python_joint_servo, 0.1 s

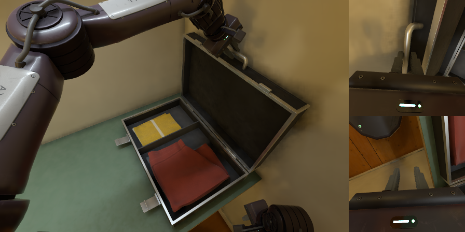R joints -42 -7 2 140 -14 -90 -106, 271 -200 142, 13 5 -99, 91 40 14, 31. L joints 108 7 -101 54 -46 17 10, 719 -91 474, 46 -54 -70, -45 54 -71, 16. Torso joints 858. Base. Head 10 48. Camera 133 13 767, 66 12 -74, 17 -99 0
right.servo_j([-0.740, -0.125, 0.035, 2.438, -0.244, -1.570, -1.859])
right.gripper.move(0.031)
left.servo_j([1.883, 0.115, -1.765, 0.936, -0.800, 0.300, 0.181])
left.gripper.move(0.016)
torso.move(0.858)
base.move(0.000, 0.000, 0.000)
head.move(0.173, 0.837)

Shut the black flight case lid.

left.servo_j([1.883, 0.117, -1.765, 0.938, -0.801, 0.300, 0.181])
left.gripper.move(0.013)
